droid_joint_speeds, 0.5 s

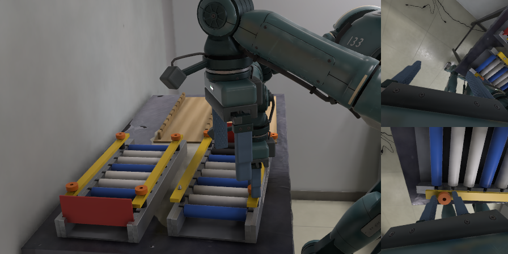R joints 80 -12 -89 83 -100 92 84, 335 157 97, 0 0 -100, 20 -98 0, 37. L joints 132 83 -104 101 -79 116 -139, 355 459 310, -1 0 -100, 35 -93 0, 110. Torso joints 326. Base. Camera 294 1087 590, 18 -92 -35, -98 -17 -6

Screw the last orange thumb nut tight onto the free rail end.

[0.14, 0.18, 0.14, 0.27, 0.14, 0.14, -0.11, 0.62, 0.00, 0.00, 0.00, 0.00, 0.00, 0.00, 0.00, 0.00, 0.000, 0.000, 0.000, 0.000]
